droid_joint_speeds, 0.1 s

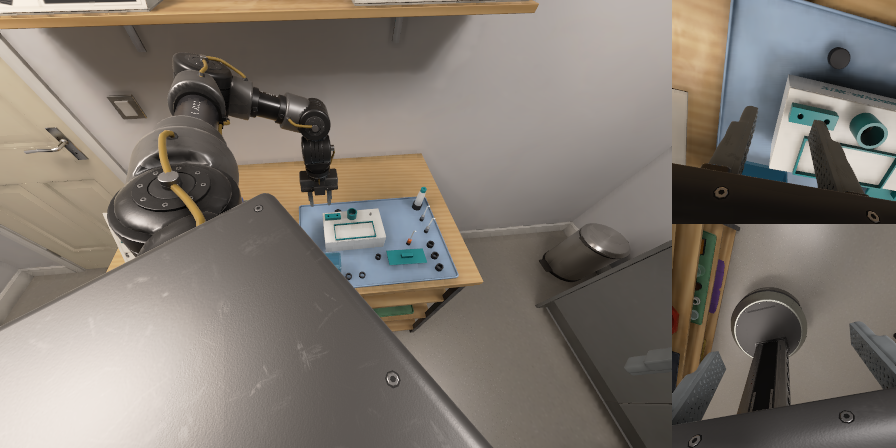R joints 125 33 -105 130 -74 25 -173, 408 -206 413, 0 0 -100, 0 -100 0, 110. L joints 81 74 -105 106 -68 -9 -1, 388 510 146, 0 0 -100, 85 -53 0, 46. Torso joints 917. Base. Head 52 54. Camera 95 58 754, 37 46 -81, 78 -62 0

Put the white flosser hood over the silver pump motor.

[0.00, 0.00, 0.01, 0.01, 0.00, 0.00, 0.02, 0.00, -0.01, -0.55, 0.04, -0.32, -0.03, 0.06, 0.25, 0.58, 0.001, 0.000, 0.000, 0.00, 0.00, 0.00]
